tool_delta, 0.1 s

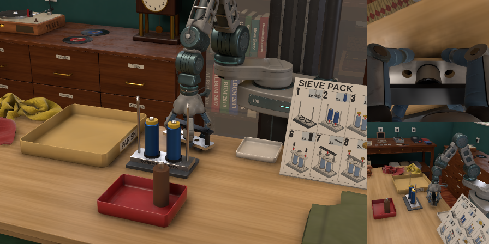R 26 753 1637, 0 100 0, 8 0 -100, 69, tips 0 -44 156, 44 0 157, 0 44 157, -44 0 157. Base. Camera 777, 0 39 92, 100 -1 0

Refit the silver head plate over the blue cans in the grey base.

R500500498500500500485t500529488i456500479m500456478r544500478 B500500500
